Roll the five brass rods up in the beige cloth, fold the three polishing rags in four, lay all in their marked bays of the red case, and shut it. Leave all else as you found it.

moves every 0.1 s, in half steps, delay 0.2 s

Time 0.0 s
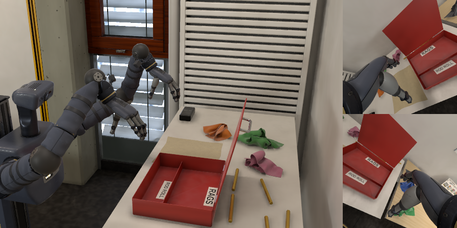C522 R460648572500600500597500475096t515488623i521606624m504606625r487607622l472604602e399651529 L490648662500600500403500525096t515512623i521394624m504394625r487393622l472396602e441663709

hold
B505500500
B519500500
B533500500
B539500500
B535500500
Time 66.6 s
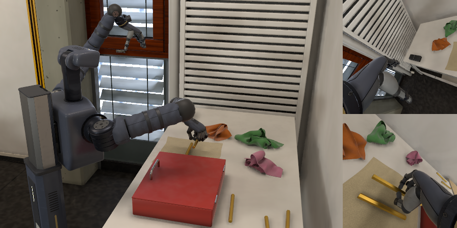C522 R530720700500600500596500474003t519533607i520556608m507545562r490542556l478542551e511649628 L451618778500600500420500440096t515512623i521394624m504394625r487393622l472396602e384633769

R461518508
R475520505
R484520504
R490520503
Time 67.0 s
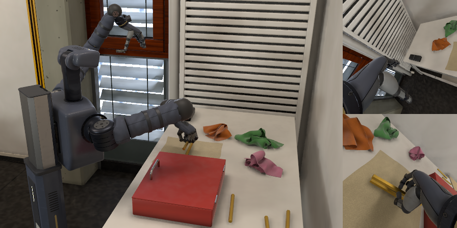C522 R519724702500600500596500473003t519533607i520556608m507545562r490542556l478542551e510650634 L451618778500600500420500440096t515512623i521394624m504394625r487393622l472396602e384633769

R494520501
R496516500
R497512499
hold
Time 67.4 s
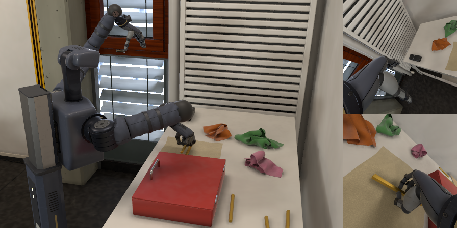C522 R518729703500600500596500474003t519533607i520556608m507545562r490542556l478542551e509653636 L451618778500600500420500440096t515512623i521394624m504394625r487393622l472396602e384633769

R500500500
R500498500
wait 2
R500500500t498502498r500501499
R500502500
R500504500
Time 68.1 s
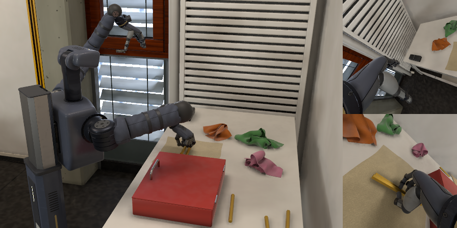C522 R517730703500600500596500473003t519533607i520556608m507545562r490542556l478542551e509654636 L451618778500600500420500440096t515512623i521394624m504394625r487393622l472396602e384633769

R499506498
R499506498
R500506500
R500504500
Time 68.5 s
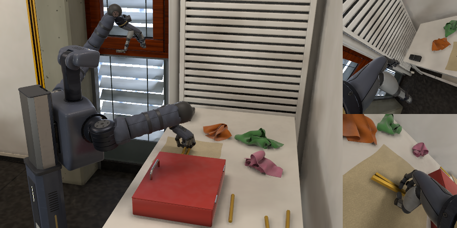C522 R517732703500600500596500473003t518533607i520556608m507545562r490543556l478542551e509654636 L451618778500600500420500440096t515512623i521394624m504394625r487393622l472396602e384633769

R500502500
hold
hold
hold
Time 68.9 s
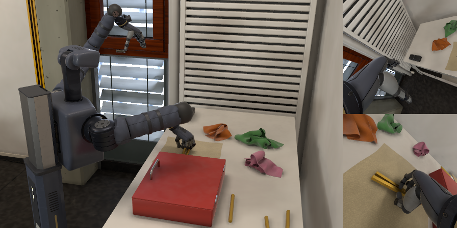C522 R518733703500600500596500473003t518533607i520556608m507545562r490543556l478542551e509655637 L451618778500600500420500440096t515512623i521394624m504394625r487393622l472396602e384633769

R499500498t500501499i500496498
Rt499500500i500499500
Rt500498500i500502500
Rt500497500i500503500
R500500500t500496501i500505500
Rt500496500i499508500m500499503r500499502l500499501
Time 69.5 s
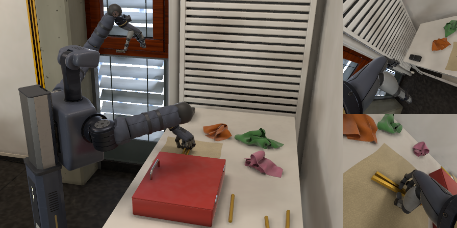C522 R517733703500600500596500474004t518532607i520556609m507545562r490543556l478542551e509655637 L451618778500600500420500440096t515512623i521394624m504394625r487393622l472396602e384633769

Rt500499499i499506499m500499506r500498506l501498505
Ri498503500m500500507r500499504l500498504
Ri499501500m500500506r500498504l501498504
Rt500501500i499500500m499500505r500499505l500499504
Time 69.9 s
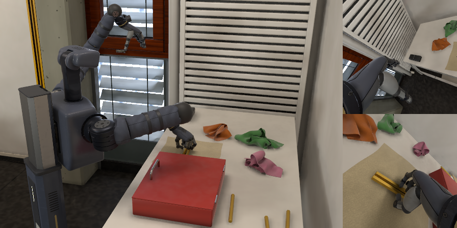C522 R517733703500600500596500473011t518528607i519564608m507544565r490542558l478541552e509655637 L451618778500600500420500440096t515512623i521394624m504394625r487393622l472396602e384633769

Rm499499504
Rm500499503r500500504l500501503
Rl501500502
Rm500500501
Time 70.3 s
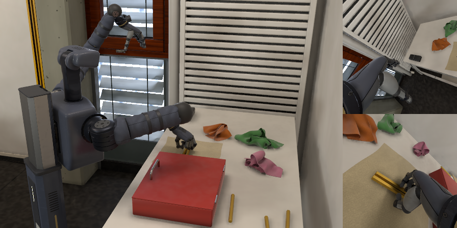C522 R517733703500600500596500473010t518529606i518565608m506544572r490540564l478539558e509655637 L451618778500600500420500440096t515512623i521394624m504394625r487393622l472396602e384633769

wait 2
R500494500
R500486500
R500480500
R500476500
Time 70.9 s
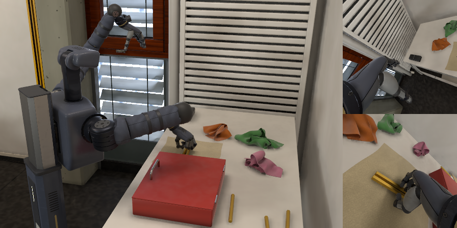C522 R517733703500600500596500473010t518529606i518565608m506543574r490540566l479539559e509655637 L451618778500600500420500440096t515512623i521394624m504394625r487393622l472396602e384633769

R500474500
R499474498
R499478498
R500486500
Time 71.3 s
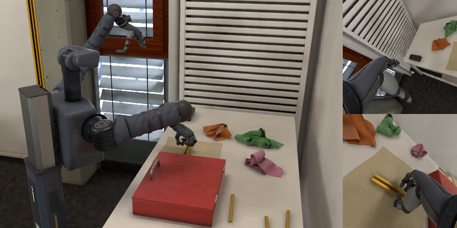C522 R517728703500600500596500474010t518529606i518565608m506543574r490540566l479539559e509652636 L451618778500600500420500440096t515512623i521394624m504394625r487393622l472396602e384633769

R500494500
hold
hold
R507484489t499496500i499504500
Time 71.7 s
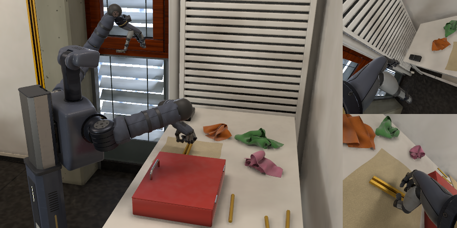C522 R517724703500600500596500473010t518529606i518565608m506543574r490540566l479539559e509651635 L451618778500600500420500440096t515512623i521394624m504394625r487393622l472396602e384633769

R517466474t498488501i498512500
R526446460t497484507i497520510
R532434447t498482514i498521517
R534432439t501476516i499525515
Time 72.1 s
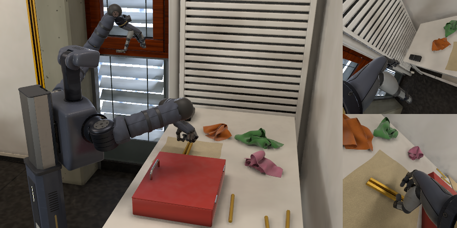C522 R519721700500600500596500473016t517525607i517569608m506543574r490540566l479539559e510649631 L451618778500600500420500440096t515512623i521394624m504394625r487393622l472396602e384633769

R533438437t501480511
R535450436t501488504
R534462434t499496500
R534478430t499498500
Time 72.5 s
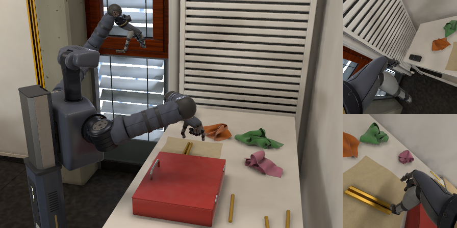C522 R526707688500600500596500474058t516498624i515600625m506543574r490540566l479539559e511642616 L451618778500600500420500440096t515512623i521394624m504394625r487393622l472396602e384633769

R533492426
R533498421e494506421
R535498416500498500500e488508415
R534498411
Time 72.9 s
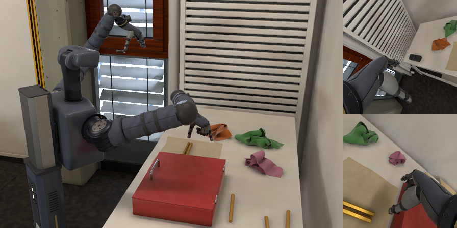C522 R534701672500600500596500474064t515493624i515601625m506543574r490540566l479539559e512641599 L451618778500600500420500440096t515512623i521394624m504394625r487393622l472396602e384633769

R534500407
R533502405
R532500403
R532500403
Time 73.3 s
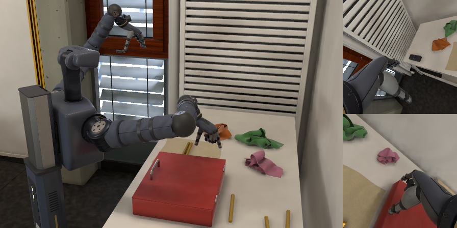C522 R541701653500600500597500475064t515493625i515601625m506543574r490540566l479539559e508645578 L451618778500600500420500440096t515512623i521394624m504394625r487393622l472396602e384633769

R532500403
R530500404
R528500408
R527500413499498498500
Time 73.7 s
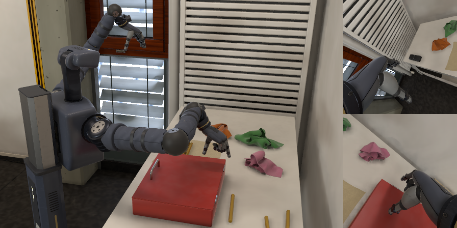C522 R549701631500600500597500475064t515493625i515601625m506543574r490540566l479539559e500653560 L451618778500600500420500440096t515512623i521394624m504394625r487393622l472396602e384633769

R527498418
R525498426
R521502433
R520508438500500500500
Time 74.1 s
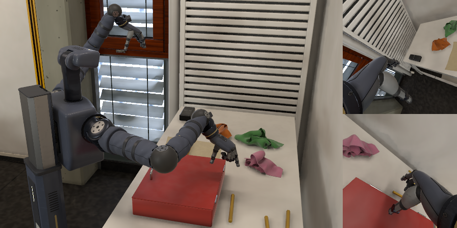C522 R555701611500600500597500475064t515493625i515601625m506543574r490540566l479539559e491663547 L451618778500600500420500440096t515512623i521394624m504394625r487393622l472396602e384633769

R519514441500498500500
R519522445
R519530448e475524484
R516538452500498500500e479526487
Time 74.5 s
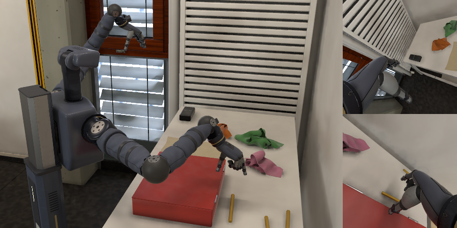C522 R559703597500600500597500476064t515493625i515601625m506543574r490540566l479539559e484668541 L451618778500600500420500440096t515512623i521394624m504394625r487393622l472396602e384633769

R515542454e480526489
R514548455e480520489
R511548459
R508540470500498500500
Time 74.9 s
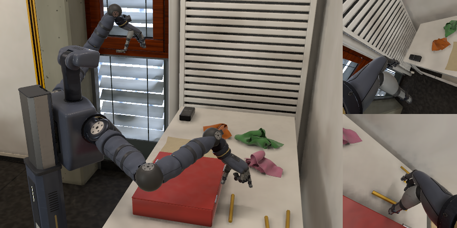C522 R563711586500600500597500478064t515493625i515601625m506543574r490540566l479539559e479674538 L451618778500600500420500440096t515512623i521394624m504394625r487393622l472396602e384633769

R505526481
R502514492
R501504497
hold
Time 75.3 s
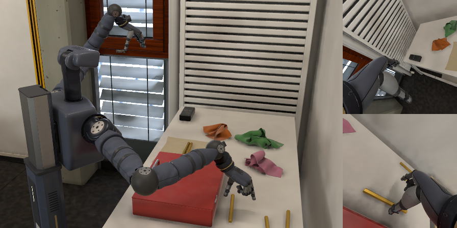C522 R565719579500600500598500479064t515493625i515601625m506543574r490540566l479539559e476676536 L451618778500600500420500440096t515512623i521394624m504394625r487393622l472396602e384633769

hold
R500506500
R503516501
R504524502
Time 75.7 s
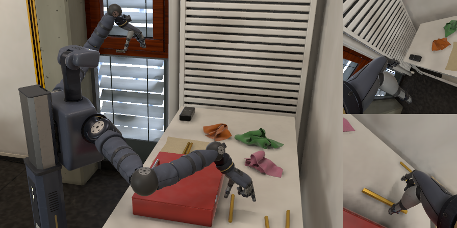C522 R565720579500600500598500478064t515493625i515601625m506543574r490540566l479539559e476676536 L451618778500600500420500440096t515512623i521394624m504394625r487393622l472396602e384633769

R504528502500498500500
R503528501
R500526500
R500524500
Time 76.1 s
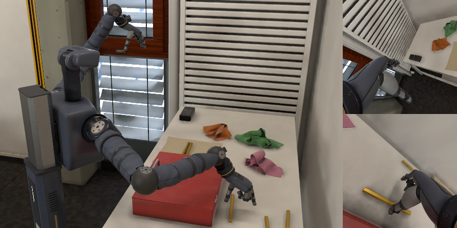C522 R566726579500600500598500479064t515493625i515601625m506543574r490540566l479539559e476675536 L451618778500600500420500440096t515512623i521394624m504394625r487393622l472396602e384633769

R500522500
R500518500
R500512500e502488499
R503504501
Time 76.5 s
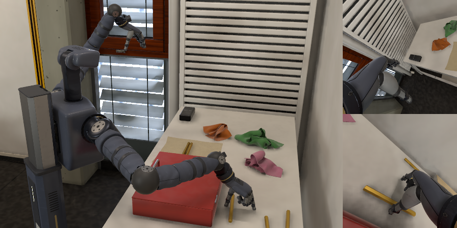C522 R566731579500600500598500479064t515493625i515601625m506543574r490540566l479539559e477675536 L451618778500600500420500440096t515512623i521394624m504394625r487393622l472396602e384633769

R504500500
R509498500
R511500499
R514500497
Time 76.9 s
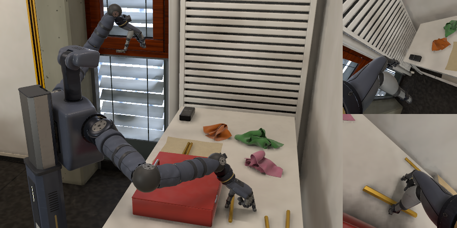C522 R567732579500600500598500479064t515493625i515601625m506543574r490540566l479539559e478673537 L451618778500600500420500440096t515512623i521394624m504394625r487393622l472396602e384633769

R518500495
R520500495t500501500
R520500495
R517500497
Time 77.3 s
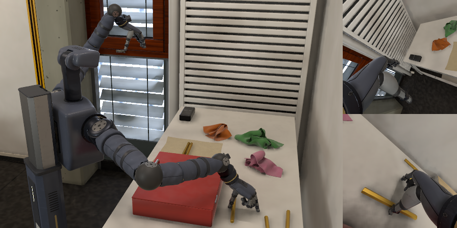C522 R571732578500600501598500479065t515492624i515601625m506543574r490540566l479539559e480672538 L451618778500600500420500440096t515512623i521394624m504394625r487393622l472396602e384633769

R512500498t499501500
R508498498499500498500
Rt499502500
R500500500t500502500
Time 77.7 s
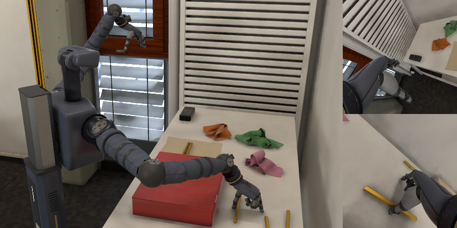C522 R574732578500600500598500479064t515493624i515601625m506543574r490540566l479539559e482670539 L451618778500600500420500440096t515512623i521394624m504394625r487393622l472396602e384633769

hold
hold
R496498500t500502500i500497500
R494494501i500489500
R489492501i500489498
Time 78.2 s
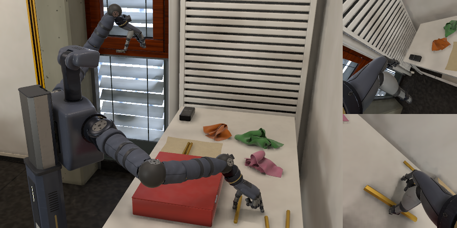C522 R574732578500600500598500479063t515494624i515601625m506543574r490540566l479539559e482670540 L451618778500600500420500440096t515512623i521394624m504394625r487393622l472396602e384633769

R486492503i500490493
R485496502i501488482
R485498502t500499500i501489484
R483500503i501490489
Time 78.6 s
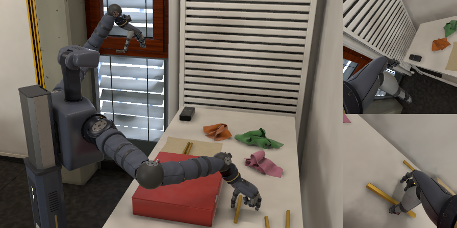C522 R571730578500600500598500479054t515496624i515586621m506543574r490540566l479539559e480671538 L451618778500600500420500440096t515512623i521394624m504394625r487393622l472396602e384633769

R483502503i501490497
R482502501t500503501i500499500
R483502503t500509501i500499499m500500499r500500499l500500499
R486502503t500504500i500497500m500500501r500500501l500500501
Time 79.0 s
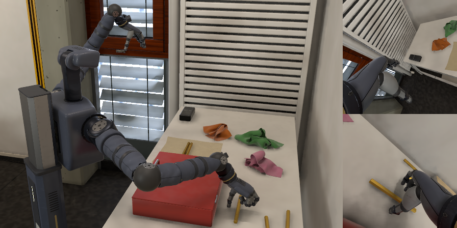C522 R568731579500600500598500479048t515494624i517572607m506543574r490540566l479539559e478672537 L451618778500600500420500440096t515512623i521394624m504394625r487393622l472396602e384633769

R489504501t500507499m500500501r500500501l500500501
Rt500507493m500500501r500500501l500500501
Rt500513485i500497500
R498500501t501514483
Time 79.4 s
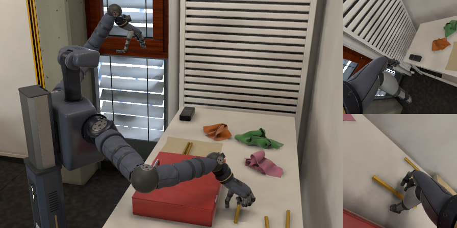C522 R565731579500600500598500479039t515502624i517569608m506543575r490540567l479539560e476673536 L451618778500600500420500440096t515512623i521394624m504394625r487393622l472396602e384633769

Rt501511487
Rt501510494
hold
Rt500503500
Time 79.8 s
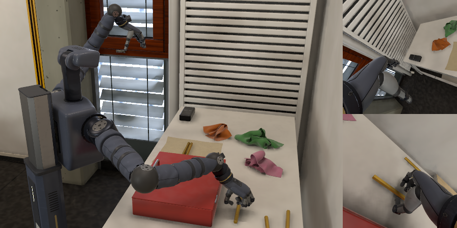C522 R565731579500600500598500479022t516518607i517567608m506543575r490540567l479539560e476673536 L451618778500600500420500440096t515512623i521394624m504394625r487393622l472396602e384633769

Rt500501500
Rt501503500
Rt501500500r500500499
R500504500500504500500t500502499i500497499m500500498r500500498l500500498
R502510499500510500500t500501500i500499500m500500499r500500499l500500499
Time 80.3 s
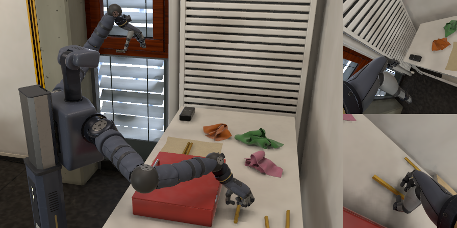C522 R565731579500600500598500479016t517524606i517567608m506543575r490540567l479539560e476673536 L451618778500600500420500440096t515512623i521394624m504394625r487393622l472396602e384633769

R502516499500508500500t500503499i500497499m500500499r500500499l500500499
R500516500500504500500t500501501i500502501m500500501r500500501l500500501
R500514500
R500512500
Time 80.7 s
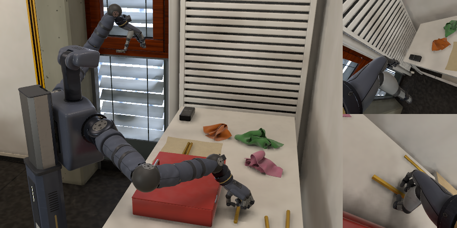C522 R565734579500600500597500475013t517526606i518565607m506543573r490540565l479539559e477673536 L451618778500600500420500440096t515512623i521394624m504394625r487393622l472396602e384633769

R500510500
R500508500
R500506500
hold
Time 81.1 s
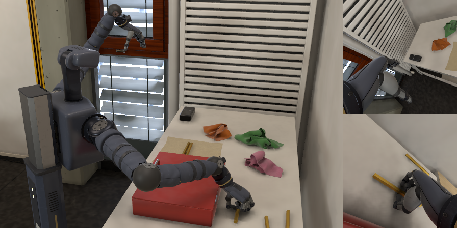C522 R565736579500600500597500474014t517526607i517568608m506543574r490540566l478539560e478672537 L451618778500600500420500440096t515512623i521394624m504394625r487393622l472396602e384633769

hold
hold
Rt500505500i500495500
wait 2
Rt501498500i501495501
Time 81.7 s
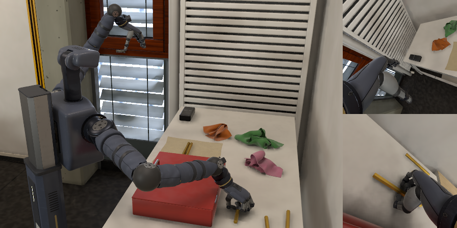C522 R565737579500600500597500474011t517528607i517566608m506543574r490540566l478539560e478672537 L451618778500600500420500440096t515512623i521394624m504394625r487393622l472396602e384633769

hold
Ri500495500
Ri500495500
Ri500495500
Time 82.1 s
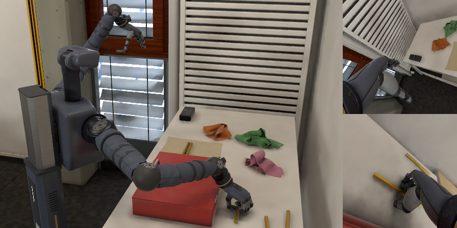C522 R565737579500600500597500474009t518528607i518560608m506543574r490540566l478539560e478672537 L451618778500600500420500440096t515512623i521394624m504394625r487393622l472396602e384633769

Ri501495500
Rt500502499i500499499
Rt500504498i501498498m500500498r500500498l501500498
Rt500507497i501497497m500500497r500500497
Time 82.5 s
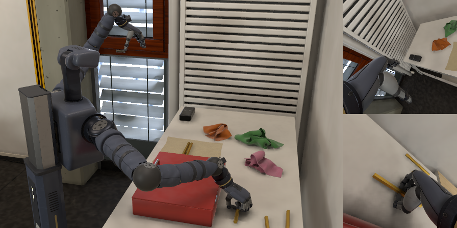C522 R565737579500600500597500474007t518527607i519556608m506543574r490540566l478539560e478672537 L451618778500600500420500440096t515512623i521394624m504394625r487393622l472396602e384633769

Rt500505498i501496498m500500497l501500497
R500498500t500505499i500494498m500500497r500500497l501500497
R500496500m500500497r500500497
R500494500i501493497m500500497r500500497l501500498
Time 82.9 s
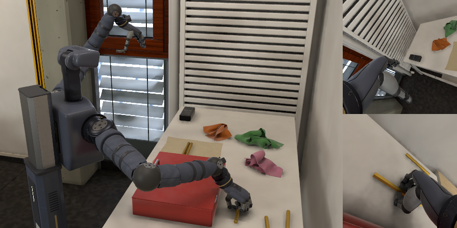C522 R565737579500600500597500474003t518532606i519557607m506543571r490540563l479539557e478672537 L451618778500600500420500440096t515512623i521394624m504394625r487393622l472396602e384633769

R500492500m500500497r500500497l500500498
R500490500
R500484500t500502498m500500497r500501497l500500498
R500478500
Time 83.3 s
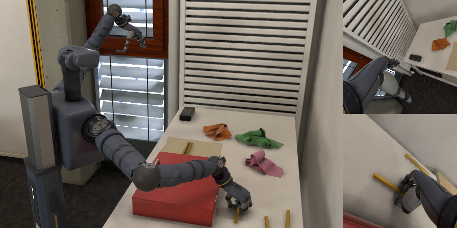C522 R565736579500600500597500474002t518533607i519556608m506543568r491540560l479539554e478672537 L451618778500600500420500440096t515512623i521394624m504394625r487393622l472396602e384633769

R498476501m500500497l500501498
R498478501
R500480500m500501498r499501499
R500486500
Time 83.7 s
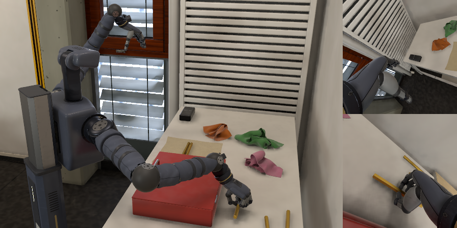C522 R565732579500600500597500474002t518533607i519556608m506543564r491541558l479540552e477673536 L451618778500600500420500440096t515512623i521394624m504394625r487393622l472396602e384633769

R500494500m500501499r499501499l500501499
hold
hold
Rt499502498r500502499l500501500
R499492503
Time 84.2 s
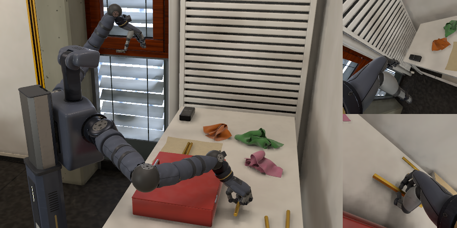C522 R565729579500600500597500474003t518533607i519556608m506545563r490542556l478541551e477673536 L451618778500600500420500440096t515512623i521394624m504394625r487393622l472396602e384633769

R501480506
R503464514
R505452520
R506446527
R506448531
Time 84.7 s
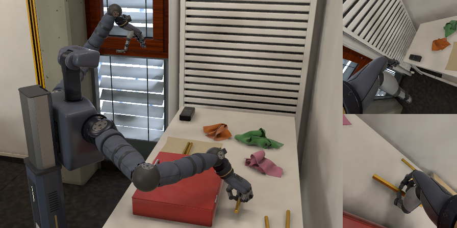C522 R566726580500600500597500474003t518533607i519556608m506545563r490543556l478542551e478672536 L451618778500600500420500440096t515512623i521394624m504394625r487393622l472396602e384633769

R507452533
R509456536
R508466539
R508474542
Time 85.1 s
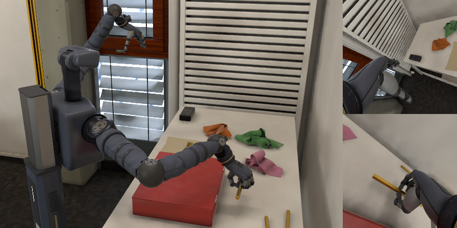C522 R567715587500600500597500474003t518533607i519556608m506545563r490543556l478542551e482670539 L451618778500600500420500440096t515512623i521394624m504394625r487393622l472396602e384633769

R509482543
R509488548
R509490557
R507492565e534472538
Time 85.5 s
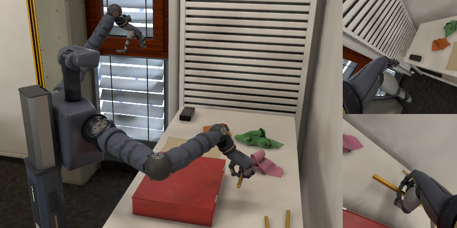C522 R569709596500600500597500474003t518533607i519556608m506545563r490543556l478542551e488666544 L451618778500600500420500440096t515512623i521394624m504394625r487393622l472396602e384633769

R506492570
R504492576
R503496581
R504494583
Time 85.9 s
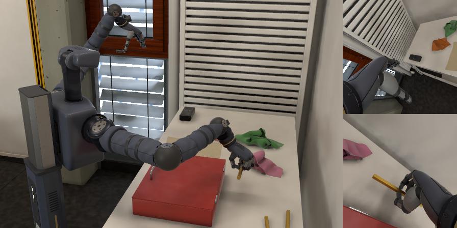C522 R571707610500600500597500474003t518533607i519556608m506545563r490543556l478542551e496660552 L451618778500600500420500440096t515512623i521394624m504394625r487393622l472396602e384633769

R500494585
R499494586
R498496584e530476568
R496496581e525476568
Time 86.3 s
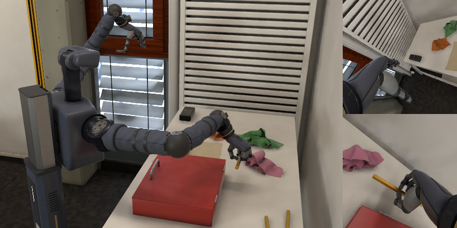C522 R572707628500600500597500474003t518533607i519556608m506545563r490543556l478542551e504655565 L451618778500600500420500440096t515512623i521394624m504394625r487393622l472396602e384633769

R494496577
R491496572
R487498570
R481500568
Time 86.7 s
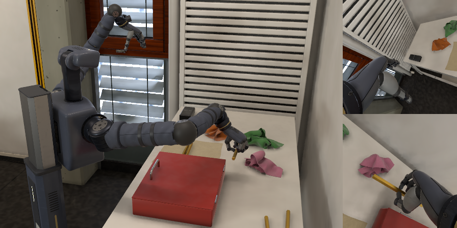C522 R571706646500600500597500474003t518533607i519556608m506545563r490543556l478542551e510651580 L451618778500600500420500440096t515512623i521394624m504394625r487393622l472396602e384633769

R475502569
R470506572
R466508573
R460510571
